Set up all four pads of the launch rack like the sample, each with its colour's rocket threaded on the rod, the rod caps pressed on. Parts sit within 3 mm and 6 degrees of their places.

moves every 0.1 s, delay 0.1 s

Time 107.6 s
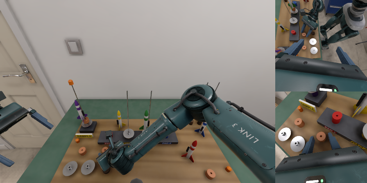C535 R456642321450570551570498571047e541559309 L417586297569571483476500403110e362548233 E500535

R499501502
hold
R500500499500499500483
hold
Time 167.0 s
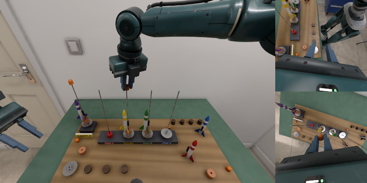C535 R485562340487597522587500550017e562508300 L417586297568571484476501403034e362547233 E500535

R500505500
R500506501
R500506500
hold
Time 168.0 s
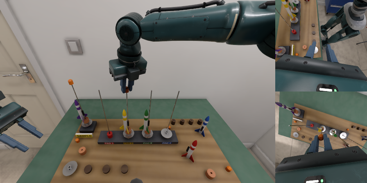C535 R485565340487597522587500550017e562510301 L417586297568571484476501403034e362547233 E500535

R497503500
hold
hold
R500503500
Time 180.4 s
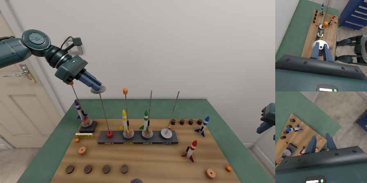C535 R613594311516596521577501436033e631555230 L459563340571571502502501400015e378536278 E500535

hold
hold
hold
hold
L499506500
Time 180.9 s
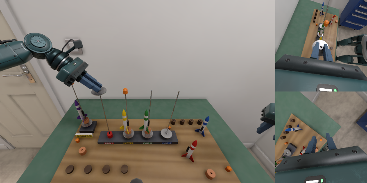C535 R613594311516596521577501436033e631555230 L459564340571571502502501400015e378536278 E500535

L500514500
L501527499e498508499
L501538498e497511498
L501547497e497514498
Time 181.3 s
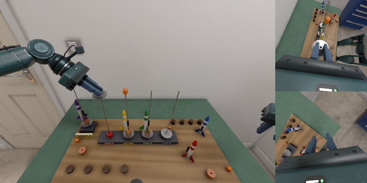C535 R613594311516596521577501436033e631555230 L460572340571571502502501400015e377540278 E500535

L501550498e498516499
L501551498e500518502
L500551499e501518502
L500552500
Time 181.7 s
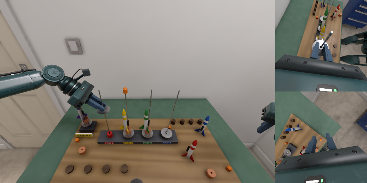C535 R613594311516596521577501436033e631555230 L460594339571571502502501400015e377547278 E500535

L500552500
L500551500
L500550500
L500544500e507518505
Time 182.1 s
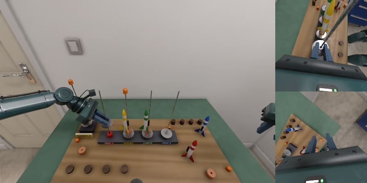C535 R613594311516596521577501436033e631555230 L460617339570571502502501400015e379557280 E500535

L500536500e507514505
L500524500
L500514500
L499506500
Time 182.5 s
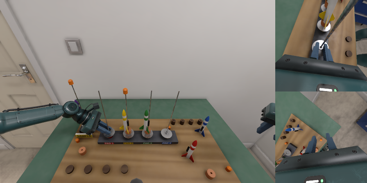C535 R613594311516596521577501436033e631555230 L460631339570571502502501400015e382562282 E500535

hold
hold
L500501500500500500516
hold
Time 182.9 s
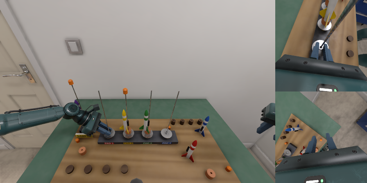C535 R613594311516596521577501436033e631555230 L460631339571571502502501400015e382562282 E500535

hold
hold
L499499500
L495495500
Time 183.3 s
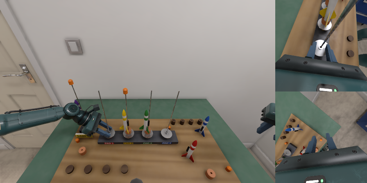C535 R613594311516596521577501436033e631555230 L460632339570571502502501400031e382562282 E500535

L490490499
L484487497
L479487493
L473493483
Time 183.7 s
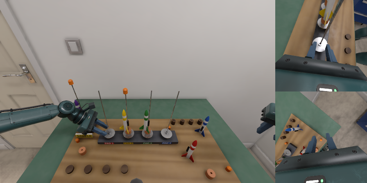C535 R613594311516596521577501436033e631555230 L452626336570571502502501400031e377560277 E500535

L468501475500500500516
L465507476500501500500
L466509483500503500500
L470510490499509500500
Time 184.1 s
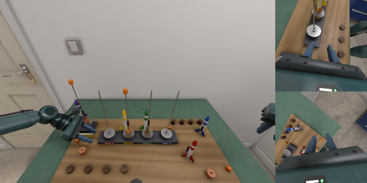C535 R613594311516596521577501436033e631555230 L439629328570571501500501400047e370559266 E500535

L473510494499515500500e503501505
L472510492500516500500
L469510488500514500500
L474509487500509500500
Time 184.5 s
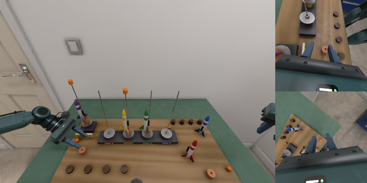C535 R613594311516596521577501436033e631555230 L426633324569571486479501402047e371560267 E500535

L483505491
L492502495
hold
hold
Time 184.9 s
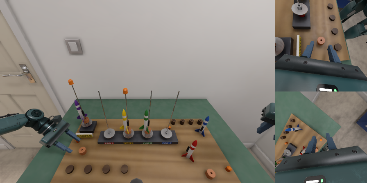C535 R613594311516596521577501436033e631555230 L422634321568571484476501403047e370560265 E500535

hold
L504505499
L509510498
L514514497
L516516496
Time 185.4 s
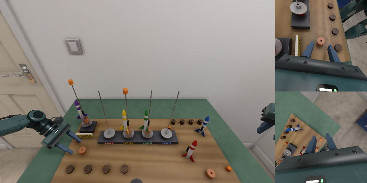C535 R613594311516596521577501436033e631555230 L425638320568571484476501403047e371562266 E500535

L514515496
L511511497500500500500
L506506499
hold
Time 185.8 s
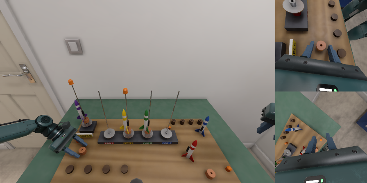C535 R613594311516596521577501436033e631555230 L430643319568571483476501403047e373564268 E500535

hold
L500499500500500500483
hold
hold
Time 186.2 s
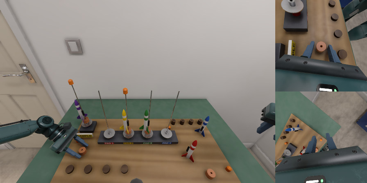C535 R613594311516596521577501436033e631555230 L430643319568571483476501403036e373564268 E500535

hold
L500500500500500500497
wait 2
L500493500
L501484500
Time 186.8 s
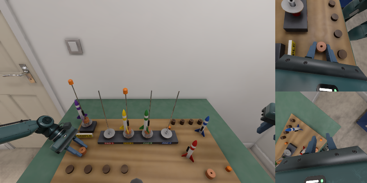C535 R613594311516596521577501436033e631555230 L430642319568571483476501403031e372564267 E500535

L504471501500498500500e493486492
L507460501500495500500e491479490
L511452501500492500500e489480483
L514449502500490500500e490483482
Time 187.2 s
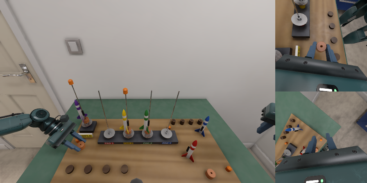C535 R613594311516596521577501436033e631555230 L433626320569571489483501402031e368557262 E500535

L516448503500489500500e492485484
L517448503500489499500e494486487
L517448503499490499500e496487491
L517449504499490500500e497488494
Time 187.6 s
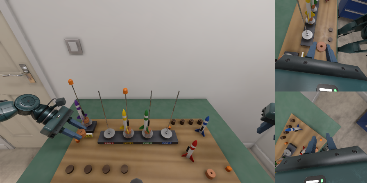C535 R613594311516596521577501436033e631555230 L440603321571571500499501400031e366550256 E500535

L517449505500489500500e498489496
L517449505500489499500e500489498
L517449505500489499500e501489502
L517450505500488500500e502487504
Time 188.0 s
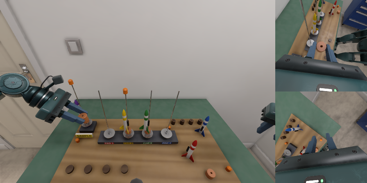C535 R613594311516596521577501436033e631555230 L447580323570571512515501401031e365545256 E500535

L516452505500490500500
L515457504500492499500
L512469503
L508481502499498500500
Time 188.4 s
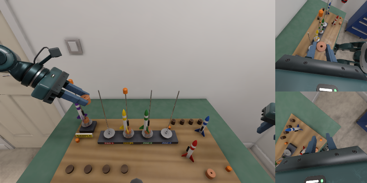C535 R613594311516596521577501436033e631555230 L454562325568570520527501404031e367540259 E500535

L503491501
hold
hold
L500500500
